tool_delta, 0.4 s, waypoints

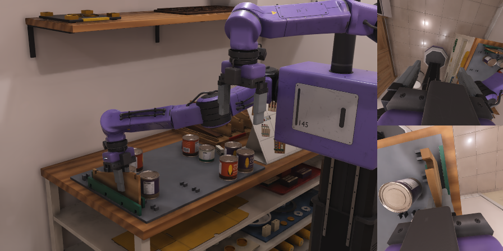R -202 654 1336, 14 98 -15, -72 0 -70, 13. L 127 311 1027, 0 100 0, -70 0 72, 94. Base. Camera 1599, 0 31 95, 100 -1 0

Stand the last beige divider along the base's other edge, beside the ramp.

R511501454501500501487 L500500500 B500500500
